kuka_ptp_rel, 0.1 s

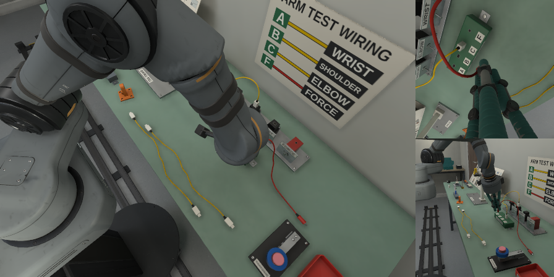R joints -45 98 43 109 32 39 -78, 485 -121 131, 32 19 -93, -31 -90 -29, 15. Torso joints 809. Base. Camera 231 -270 706, 33 36 -87, 75 -67 1

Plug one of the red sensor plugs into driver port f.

PTP_REL {A1 -0.46, A2 -0.12, A3 1.92, A4 -2.41, A5 2.39, A6 0.05, A7 -3.33}
GRIP(0.0)
